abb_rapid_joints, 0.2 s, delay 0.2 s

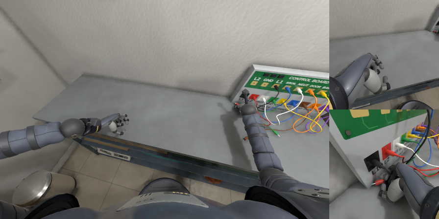R joints 13 32 2 82 -4 -57 99, 603 -533 3, 63 7 -78, 11 -99 1, 3, tips 17 33 107, 18 59 107, 6 43 74, -10 40 66, -21 39 60. L joints 75 78 -107 128 51 -20 70, 411 183 90, -10 -57 -82, -98 18 0, 13, tips 17 -27 107, 17 -67 107, 7 -44 74, -10 -40 66, -22 -39 60. Torso joints 752. Base. Head -2 52. Camera 124 -2 597, 62 -2 -78, -3 -100 0
T_ROB_R: MoveAbsJ [12.8,31.7,2.5,81.6,-4.2,-56.7,99.1], vmax, fine, tool0;
T_ROB_R: g_MoveTo 3.2;
T_ROB_R: Set_thumb [17.4,33.1,106.6];
T_ROB_R: Set_index [18.3,59.3,106.8];
T_ROB_R: Set_middle [5.7,43.3,74.4];
T_ROB_R: Set_ring [-10.4,40.4,65.9];
T_ROB_R: Set_little [-21.5,38.6,59.6];
T_ROB_L: MoveAbsJ [75.2,78.3,-106.8,128.0,50.6,-19.6,69.6], vmax, fine, tool0;
T_ROB_L: g_MoveTo 13.0;
T_ROB_L: Set_thumb [16.8,-27.3,106.7];
T_ROB_L: Set_index [17.3,-67.1,107.2];
T_ROB_L: Set_middle [6.5,-43.6,74.0];
T_ROB_L: Set_ring [-10.0,-40.2,66.2];
T_ROB_L: Set_little [-21.6,-39.2,59.7];
Set_torso [752.0];
Set_base [0.0,0.0,0.0];
Set_head [-1.9,51.8];

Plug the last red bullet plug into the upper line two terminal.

T_ROB_R: MoveAbsJ [13.0,31.6,2.3,80.8,-3.9,-56.2,99.0], vmax, fine, tool0;
T_ROB_R: g_MoveTo 0.0;
T_ROB_R: Set_thumb [17.3,37.6,106.6];
T_ROB_R: Set_index [18.5,53.1,108.1];
T_ROB_R: Set_middle [5.6,43.7,74.7];
T_ROB_R: Set_ring [-10.4,40.6,65.9];
T_ROB_R: Set_little [-21.4,38.6,59.8];
T_ROB_L: MoveAbsJ [75.3,78.1,-106.8,127.8,50.8,-19.7,69.6], vmax, fine, tool0;
T_ROB_L: g_MoveTo 13.4;
T_ROB_L: Set_thumb [16.8,-27.4,106.7];
T_ROB_L: Set_index [18.0,-67.4,107.3];
T_ROB_L: Set_middle [6.5,-43.6,74.2];
T_ROB_L: Set_ring [-10.1,-40.4,66.2];
T_ROB_L: Set_little [-21.2,-39.3,59.2];
